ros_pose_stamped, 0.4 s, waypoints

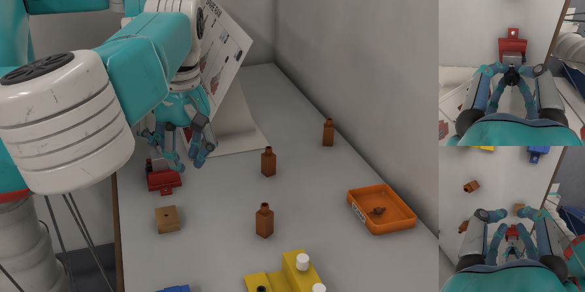R 346 -301 182, -1 0 -100, -72 69 1, 26, tips 0 -19 123, 20 0 123, 0 20 124, -20 0 123. L 339 -81 104, 1 0 -100, -74 -67 0, 20, tips 0 16 123, 16 0 123, 0 -17 122, -17 0 123. Base. Camera 215 -898 573, 25 82 -52, 94 -32 -5
right_pose: {position: {x: 0.3460, y: -0.3006, z: 0.1823}, orientation: {x: 0.393, y: -0.920, z: -0.003, w: 0.002}}
right_gripper: {position: 0.0256}
right_thumb: {thumb_x: 0.0000, thumb_y: -0.0193, thumb_z: 0.1231}
right_index: {index_x: 0.0198, index_y: 0.0000, index_z: 0.1230}
right_middle: {middle_x: 0.0000, middle_y: 0.0196, middle_z: 0.1235}
right_ring: {ring_x: -0.0199, ring_y: 0.0000, ring_z: 0.1235}
left_pose: {position: {x: 0.3387, y: -0.0810, z: 0.1036}, orientation: {x: 0.913, y: -0.407, z: 0.004, w: 0.000}}
left_gripper: {position: 0.0198}
left_thumb: {thumb_x: 0.0000, thumb_y: 0.0161, thumb_z: 0.1226}
left_index: {index_x: 0.0163, index_y: 0.0000, index_z: 0.1230}
left_middle: {middle_x: 0.0000, middle_y: -0.0171, middle_z: 0.1221}
left_ring: {ring_x: -0.0168, ring_y: 0.0000, ring_z: 0.1231}
base: {forward: 0.0000, left: 0.0000, turn_left: 0.000}

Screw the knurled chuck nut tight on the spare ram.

right_pose: {position: {x: 0.3457, y: -0.3005, z: 0.1825}, orientation: {x: 0.393, y: -0.920, z: -0.003, w: 0.002}}
right_gripper: {position: 0.0262}
right_thumb: {thumb_x: 0.0000, thumb_y: -0.0194, thumb_z: 0.1231}
right_index: {index_x: 0.0199, index_y: 0.0000, index_z: 0.1230}
right_middle: {middle_x: 0.0000, middle_y: 0.0203, middle_z: 0.1235}
right_ring: {ring_x: -0.0208, ring_y: 0.0000, ring_z: 0.1235}
left_pose: {position: {x: 0.3383, y: -0.0806, z: 0.1033}, orientation: {x: 0.648, y: -0.762, z: 0.003, w: 0.000}}
left_gripper: {position: 0.0054}
left_thumb: {thumb_x: 0.0000, thumb_y: -0.0056, thumb_z: 0.1092}
left_index: {index_x: -0.0148, index_y: 0.0000, index_z: 0.1017}
left_middle: {middle_x: 0.0000, middle_y: 0.0109, middle_z: 0.1037}
left_ring: {ring_x: 0.0149, ring_y: 0.0000, ring_z: 0.1008}
base: {forward: 0.0002, left: 0.0000, turn_left: 0.000}
